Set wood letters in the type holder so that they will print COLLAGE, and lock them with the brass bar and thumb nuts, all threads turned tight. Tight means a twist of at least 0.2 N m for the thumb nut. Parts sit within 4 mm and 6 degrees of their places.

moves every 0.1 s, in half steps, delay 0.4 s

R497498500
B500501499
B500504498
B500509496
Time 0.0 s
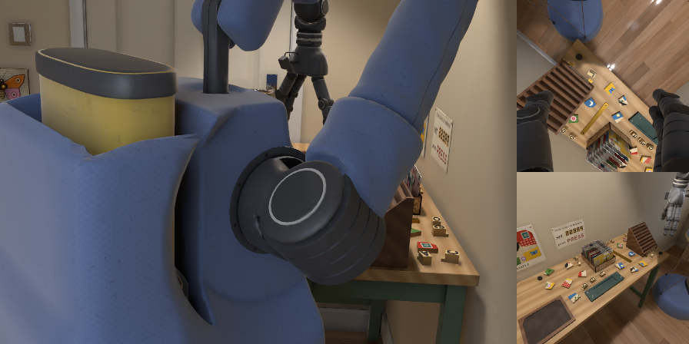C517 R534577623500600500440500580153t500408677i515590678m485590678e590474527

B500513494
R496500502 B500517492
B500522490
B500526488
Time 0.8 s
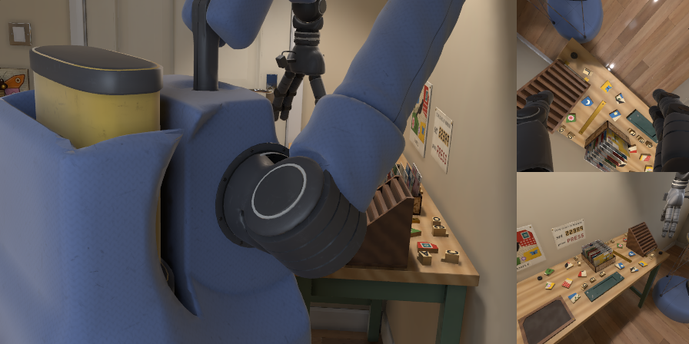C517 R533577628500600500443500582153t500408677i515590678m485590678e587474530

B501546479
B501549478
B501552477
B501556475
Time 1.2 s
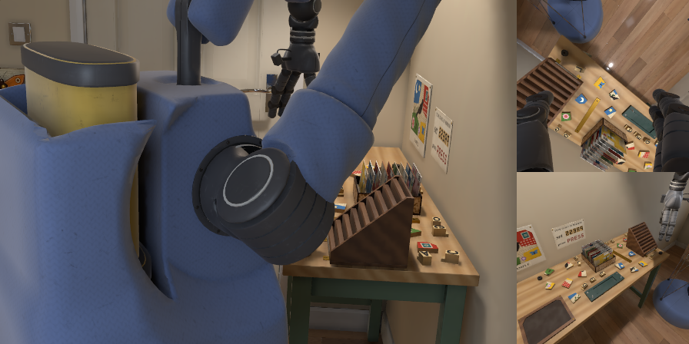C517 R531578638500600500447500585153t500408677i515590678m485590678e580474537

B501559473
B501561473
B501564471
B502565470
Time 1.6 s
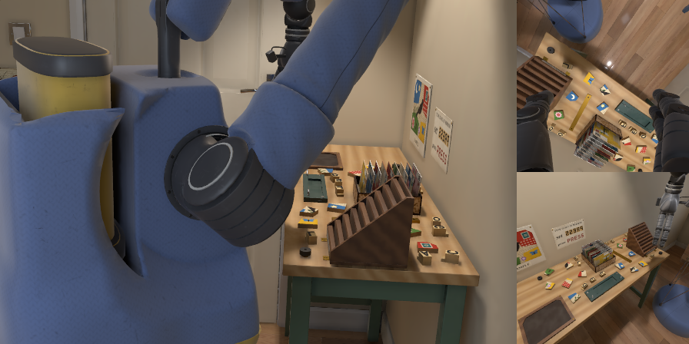C517 R529577652500600500452500588153t500408677i515590678m485590678e572474548

R497498500 B502568469
B502571468
B502572468
B502573467
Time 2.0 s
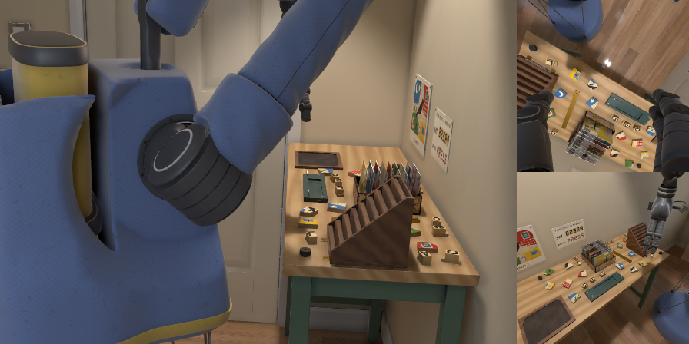C517 R528578670500600500460500592153t500408677i515590678m485590678e561474562

B502573467
B502575466
B502576466
B502576465
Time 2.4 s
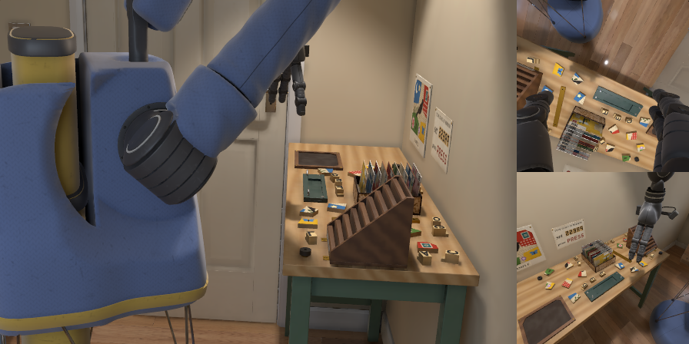C517 R528578690500600500469500595153t500408677i515590678m485590678e551474579

B503576465
B503576466
B502577466
B502576466
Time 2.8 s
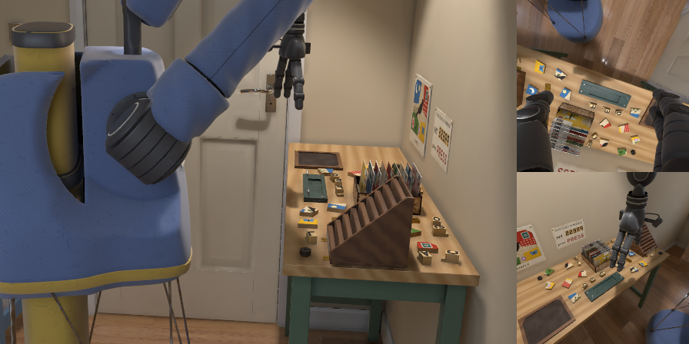C517 R530577710500600500479500598153t500408677i515590678m485590678e542474598

B502574466
B502574466
B502572467
B502570469
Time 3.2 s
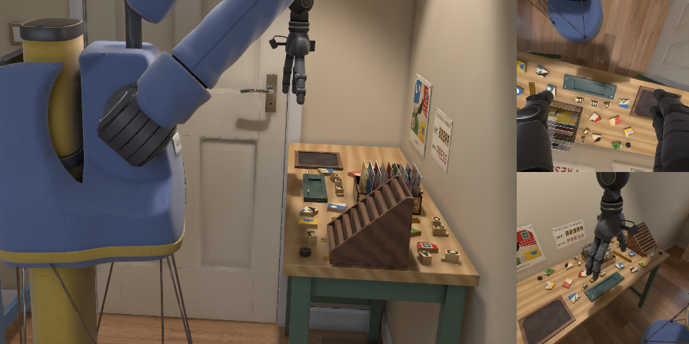C517 R535578732500600500489500599153t500408677i515590678m485590678e535474618

B502568470
B502566470
B502563471
B501562472
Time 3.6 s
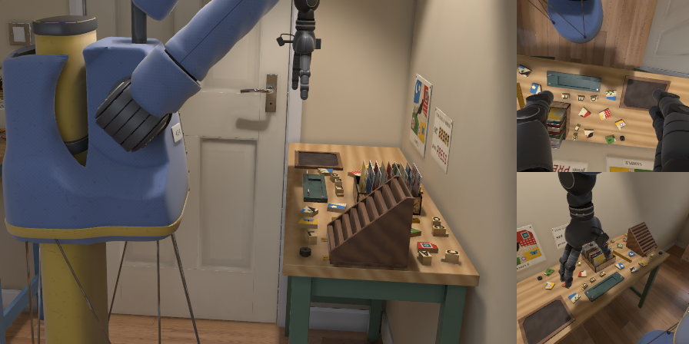C517 R542578751500600500499500600153t500408677i515590678m485590678e530474638

B501559473
B501555475
B501553476
B501549478
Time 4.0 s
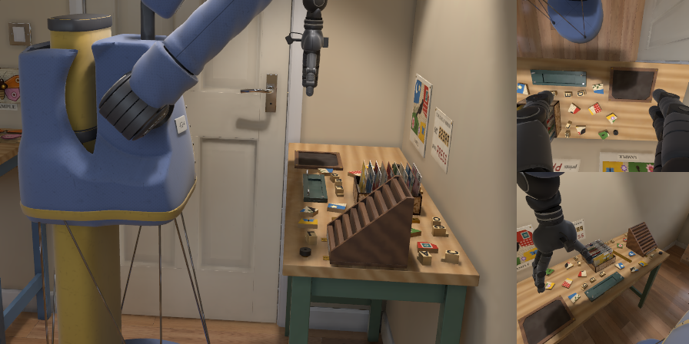C517 R549578768500600500508500600153t500408677i515590678m485590678e528474657

B501546480
B501542481
B501539482
B500535484
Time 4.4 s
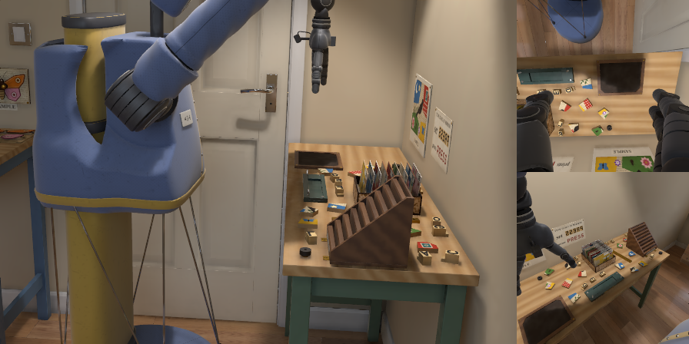C517 R556578782500600500516500599153t500408677i515590678m485590678e527474673

B500530486
B500526488
B501523490
B500518492
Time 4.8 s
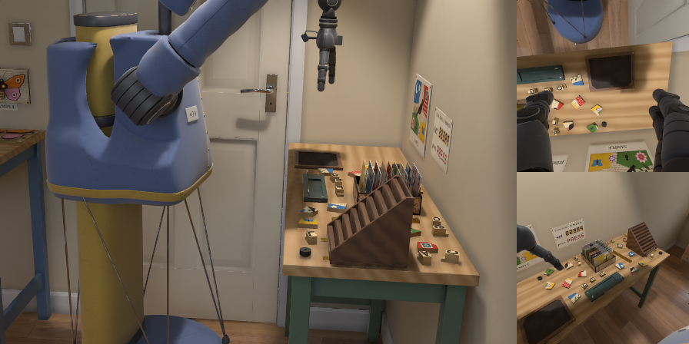C517 R563578791500600500521500598153t500408677i515590678m485590678e527474685

B500514494
B500510496
B500505498
hold
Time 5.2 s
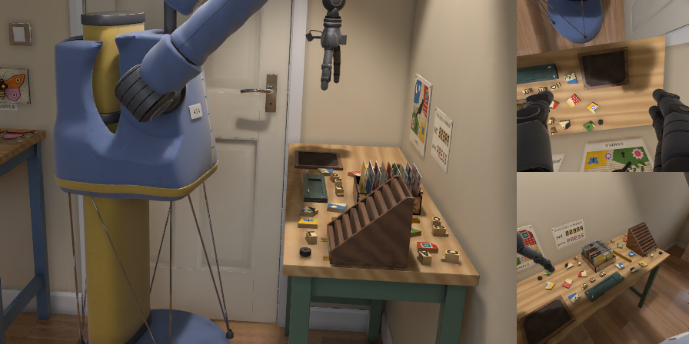C517 R567577797500600500525500597153t500408677i515590678m485590678e527474692

hold
Rt500499498i500499499m500499499
Rt500501499i500491502m500491502
Rt500523508i500476507m500476507
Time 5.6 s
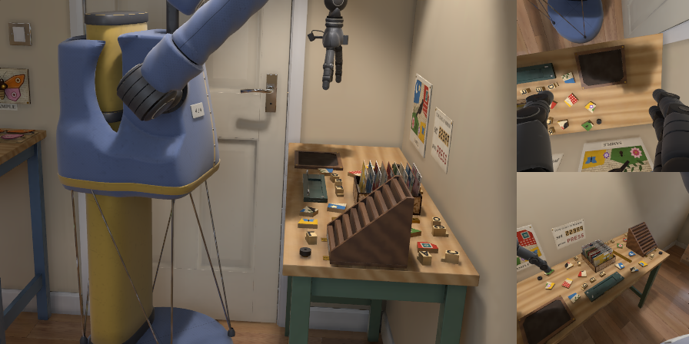C517 R568578799500600500525500597153t500408677i515590678m485590678e528474695

Rt500528509i500476506m500476506
Rt500524507i500476505m500476505
Rt500512502i500479502m500479502
Rt500507500i500483500m500483500
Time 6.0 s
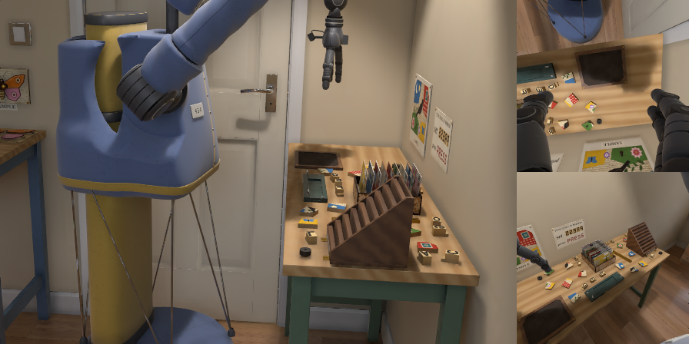C517 R568577799500600500525500597153t500409676i515585679m485585679e528474695

Rt500507499i500487499m500487499
Rt500508499i500490498m500490498
Rt500511499i500491498m500491498
Rt500513498i500491498m500491498
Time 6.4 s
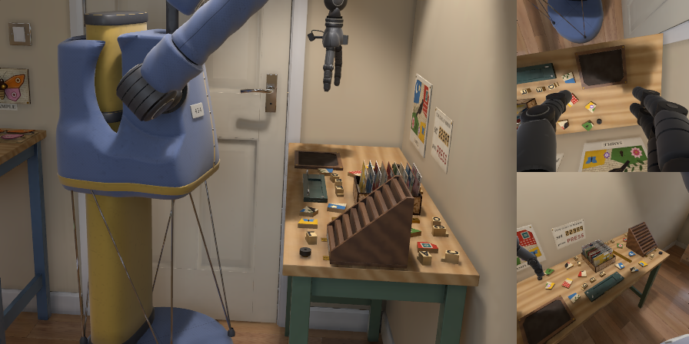C517 R568577799500600500525500597097t500436685i515556685m485556685e528474695

Rt500513497i500492497m500492497
Rt500512496i500493497m500493497
Rt500512496i500493497m500493497
R497498503t500510496i500495497m500495497
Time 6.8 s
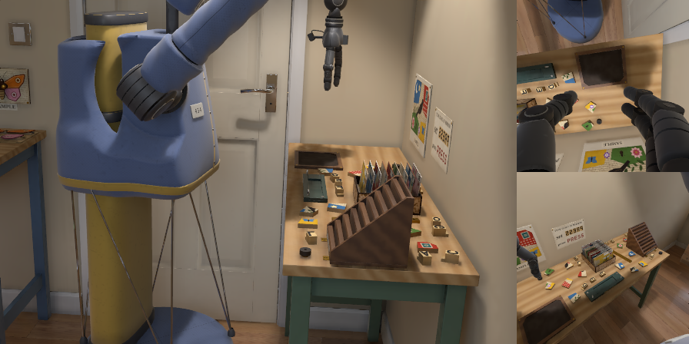C517 R568577799500600500525500597073t500447683i515542683m485542683e528474695

R496496505
hold
hold
hold
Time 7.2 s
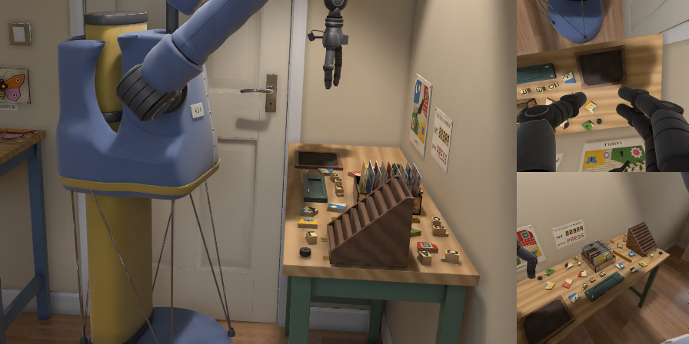C517 R568577799500600500525500597047t500463679i515533679m485533679e528474695

R506504474501496498500i500499500m500499500
R513510443503492497500t500501500
R519514410505488497500
R524518388505486497500e496512385
R528520378505484497500e488512376
